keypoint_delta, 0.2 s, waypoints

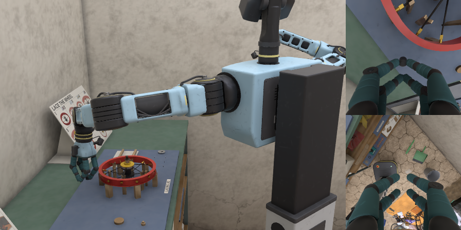R 401 350 1557, 0 100 0, 80 0 59, 13, tips 19 -14 131, 19 15 131, -19 15 131, -19 -14 131. L -328 589 1172, -7 99 -8, 82 1 -57, 11, tips 19 12 130, 19 -14 130, -19 -5 130, -19 5 130. Base. Camera 683, -1 30 95, 100 2 0

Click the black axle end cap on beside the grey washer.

R500500500500500501500500501t500501500i500500500m500499500 L554459530492499504510499492t500484493i500527485m500524484r500475484 B500500500
